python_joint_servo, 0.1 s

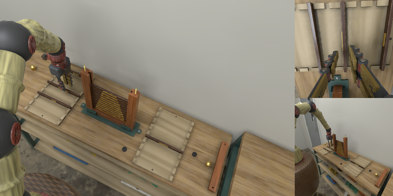R joints -28 34 34 72 0 39 117, 605 305 71, 0 0 -100, 100 2 0, 27. Torso joints 249. Base. Camera 72 -278 1103, 54 15 -83, 42 -90 12
arm.servo_j([-0.488, 0.598, 0.599, 1.259, -0.005, 0.679, 2.048])
arm.gripper.move(0.027)
torso.move(0.249)
base.move(0.000, 0.000, 0.000)

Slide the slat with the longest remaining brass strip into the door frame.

arm.servo_j([-0.487, 0.595, 0.602, 1.261, -0.005, 0.669, 2.047])
